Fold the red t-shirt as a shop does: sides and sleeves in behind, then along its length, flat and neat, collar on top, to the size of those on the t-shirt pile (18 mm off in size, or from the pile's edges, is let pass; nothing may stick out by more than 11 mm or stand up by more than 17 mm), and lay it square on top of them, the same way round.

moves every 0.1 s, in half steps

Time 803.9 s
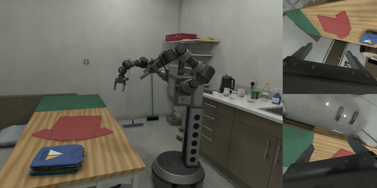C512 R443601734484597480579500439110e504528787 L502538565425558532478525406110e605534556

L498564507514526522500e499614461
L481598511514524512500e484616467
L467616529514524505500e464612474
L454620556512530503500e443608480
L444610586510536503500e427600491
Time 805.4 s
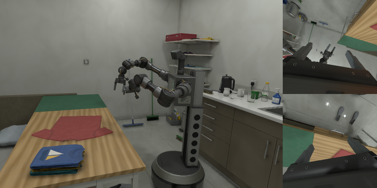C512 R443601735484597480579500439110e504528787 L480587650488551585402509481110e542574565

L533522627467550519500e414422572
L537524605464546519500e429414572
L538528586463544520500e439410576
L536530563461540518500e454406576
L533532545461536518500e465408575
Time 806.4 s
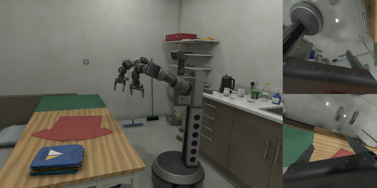C512 R443601735484597480579500439110e504528787 L494600679510594533413492548110e521530602

L502510476468516514500e511434556
L500506473471514511500e513442552
L500504473474510509500e513450545
L498500474479508508500e514458539
L498498477480506507500e514466532
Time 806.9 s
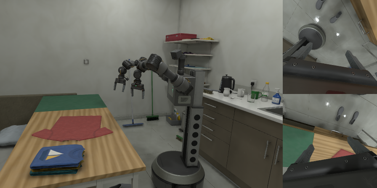C512 R443601735484597480579500439110e504528787 L494602672503600509419497558110e524516614

L497498480485504506500e511474529
L497498485488504504500e510480520
L499498491
hold
hold
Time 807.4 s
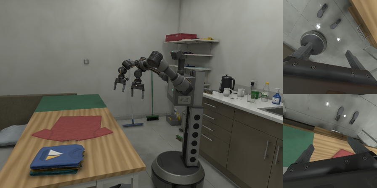C512 R443601735484597480579500439110e504528787 L494602669500600500421500561110e526512618

hold
L500500500 B500500499
B502500491
B504500478
R500500503 B507500464
B509500452
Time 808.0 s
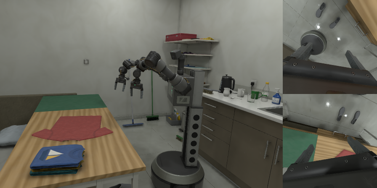C512 R443601743483597481576500435110e507528793 L490602675500600501424500565110e519512622

R499500506 L499500506498500501500 B512499442
R501500504 B513499433
R501500504 B514499428
L500500503 B515499424
B516499422
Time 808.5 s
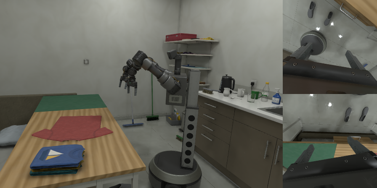C512 R450601784479597485558500418110e524528816 L478602706500600500442500582110e494512648

B515499424
B514499428
L502498499 B513499436
B511499444
B509499456
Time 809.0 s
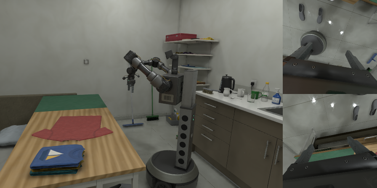C512 R466601822476597491535500407110e546528834 L475602740500600500465500593110e475512679

L500500497 B506500468
R499498496 B504500481
L499500496 B502500493
R498498494 L501498494 B507500500
L499500496 B515500501
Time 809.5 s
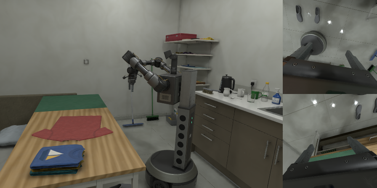C512 R472601831475597493529500404110e551528838 L475601748500600500471500596110e471512688

B525500500
B534500500
B543500500
B549500500
B555500500
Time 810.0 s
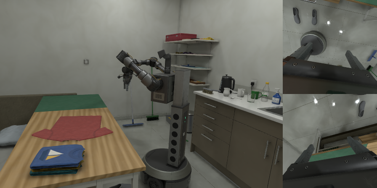C512 R455601841475597493529500404110e535528848 L458602758500600500471500596110e455512698

B561500500
B565500500
B570500500
B572500499
B571500499
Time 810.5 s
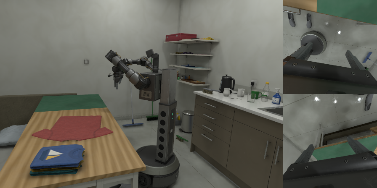C512 R425601859475597493529500404110e506528867 L428602777500600500471500596110e425512716

B570500499
B570500500
B566500500
B561500499
B556500499
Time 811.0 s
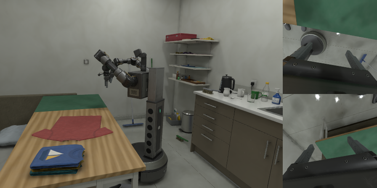C512 R395602879475597493529500404110e476528885 L398602796500600500471500596110e394512736

B550500499
B543500500
B536500500
B527500500
B517500500
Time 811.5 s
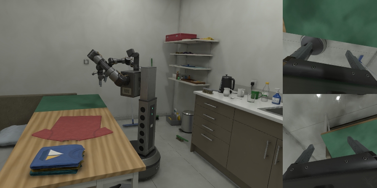C512 R377602890475597492529500404110e457528897 L379602808500600500471500596110e376512747

B508500500
B502500503
B501500508
B502500516
B504500524
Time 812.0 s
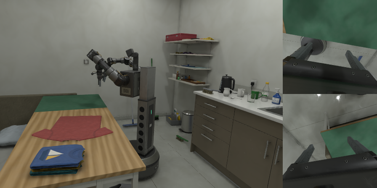C512 R373601889475597492531500405110e453528897 L377601806500600500469500595110e375512746

R496502498 L496502498 B505500533
B506500540
B507500545
R499498498 B508500552
B509500558
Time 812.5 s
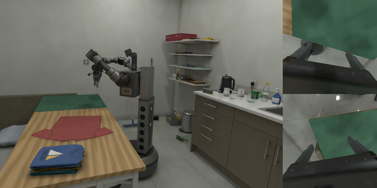C512 R353601870477597488545500411110e431528891 L370602789500600500455500589110e377512729

R499502498 L499500498 B510500564
B511501569
R500500497 B512501574
B513501576
B513501580
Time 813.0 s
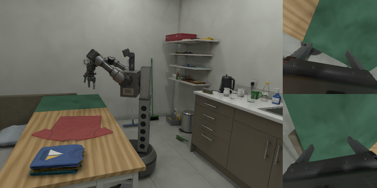C512 R328601833480597483566500425110e398528873 L365602759500600500434500575110e387512703

R499500498 B513501582
R500498497 B513501584
R502498499500498500500 B513501585
R502498499 B514501586
L502498499 B514501586
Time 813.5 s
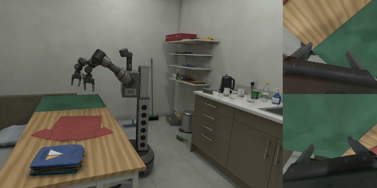C512 R311601782487597478586500450110e366528841 L369602723500600500414500551110e407512676

B514501586
L502500499 B513501584
B513501583
B512501578
B512501575
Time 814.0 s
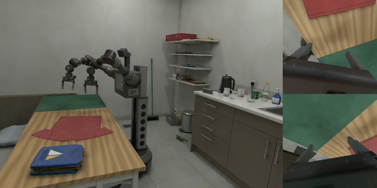C512 R311601728494597475598500478110e345528802 L384602690500600500403500523110e434512657

R500500503 B512501571
R500500503 B511501567
L500500500 B510501560
B508501554
L500498503 B508501548
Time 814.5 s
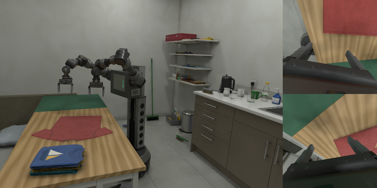C512 R322602689501597474600500502110e337528768 L402602668500600500400500499110e459512648

R500498503 B507501543
B506501535
R498500501500502500500 B504500528
L500500503 B503500521
R499498506 B502500513
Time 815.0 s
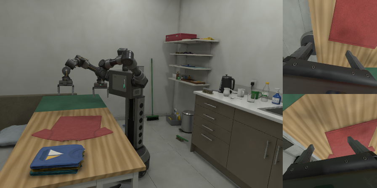C512 R331602669503597475599500513110e337528750 L413602659500600500401500486110e472512646

L498498504 B501500506
hold
hold
L500500500
hold
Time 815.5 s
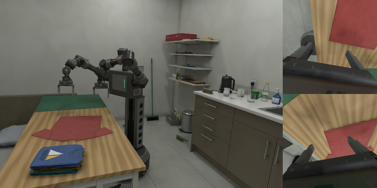C512 R331601668504597474599500515110e336528749 L414602659500600500401500485110e473512646

R500500500
hold
hold
R498512487502500499495 L495514504500500500495
R494526472 L492530506
R491540460504498499500 L488546507500500503500
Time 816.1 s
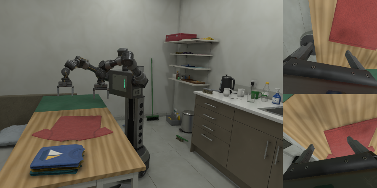C512 R331605665504597475599499515105e338530745 L412605660500600500401500485105e471514646

R488548457 L485552503500498503495
R489554454503498498495 L485558506500498503495
R490558455 L486562508500498503495
R488566457503498500495 L487568509500500503495
R489570461503500500500 L488572507500500503495e467542489
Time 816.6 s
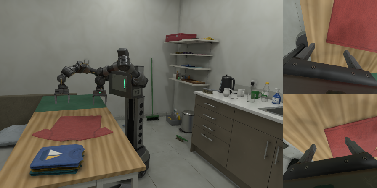C512 R328620654506598479599497516095e345542731 L409621661498600499401497484093e464524642

R492574466503500500495 L489572505500500503495e469542491
R494572475502500499500 L491570504500500503495e473546490
R497572485502498499495 L495570504500500500495e475550489
R497568492500500500500 L498568501500500500495e477548489
R498564497498500501495 L500562500500500500495e480544490
